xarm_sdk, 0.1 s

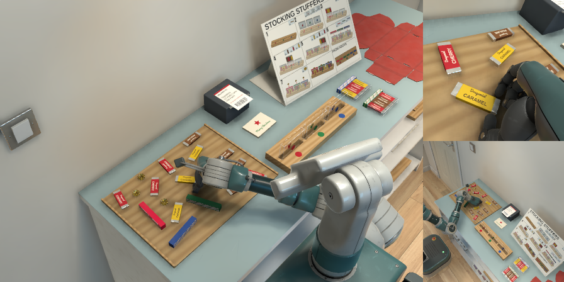R 592 -191 2, 27 21 -94, 61 -80 0, 17, tips 17 25 106, 17 69 107, 6 43 74, -10 40 66, -22 39 60. Base. Camera -89 419 1149, 48 -49 -73, -72 -69 -2
arm.set_servo_cartesian([592.2, -191.2, 2.2, 180.0, -20.1, 37.4])
arm.set_gripper_position(147)
arm.move_thumb(17.0, 24.7, 106.1)
arm.move_index(17.2, 69.1, 107.1)
arm.move_middle(6.1, 43.3, 74.2)
arm.move_ring(-9.7, 40.3, 66.2)
arm.move_little(-21.5, 38.8, 59.8)
base.move(0.0, 0.0, 0.0)

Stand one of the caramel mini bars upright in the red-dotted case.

arm.set_servo_cartesian([592.0, -191.4, 1.6, 179.9, -20.0, 37.4])
arm.set_gripper_position(90)
arm.move_thumb(17.0, 29.7, 106.1)
arm.move_index(17.2, 65.1, 107.1)
arm.move_middle(6.1, 43.3, 74.3)
arm.move_ring(-9.5, 40.2, 66.2)
arm.move_little(-20.5, 38.6, 59.4)
